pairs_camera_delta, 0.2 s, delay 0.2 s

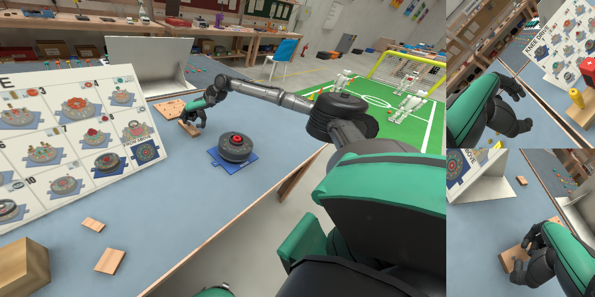R -121 -89 664, -13 74 66, -96 -25 10, 12, tips 17 29 107, 17 67 108, 6 44 74, -10 40 66, -21 39 59. L -480 89 -30, -20 60 77, 33 78 -53, 40, tips 15 -19 125, 23 -75 126, 6 -74 125, -10 -41 66, -21 -39 60. Base. Head -42 33. Camera 1231, 14 -73 -66

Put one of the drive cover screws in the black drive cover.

R: position x=-1 y=+2 z=+3 rotation rx=+0.3 ry=+0.0 rz=+0.6 grip=-1 thumb thumb_x=+0 thumb_y=+1 thumb_z=+0 index index_x=+0 index_y=-2 index_z=+0 middle middle_x=+0 middle_y=+0 middle_z=+0 ring ring_x=-1 ring_y=+0 ring_z=+0 little little_x=+0 little_y=+0 little_z=+1 | L: position x=+1 y=+0 z=-1 grip=-1 thumb thumb_x=+0 thumb_y=+0 thumb_z=+0 middle middle_x=-1 middle_y=+0 middle_z=+0 ring ring_x=+0 ring_y=+0 ring_z=+0 little little_x=+0 little_y=+0 little_z=+0 | base forward=+0 left=+0 turn_left=+0.0
